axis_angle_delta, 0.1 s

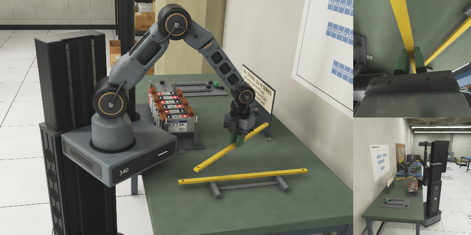R 331 348 104, 1 -1 -100, 100 7 1, 15. Base. Camera 979 -657 739, -62 66 -42, 71 70 4

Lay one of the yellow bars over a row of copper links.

position: -3.3 2.1 1.1; rotation: 0.03 0.05 1.00 9.0; gripper: 0.0
base: 0.0 0.0 0.0
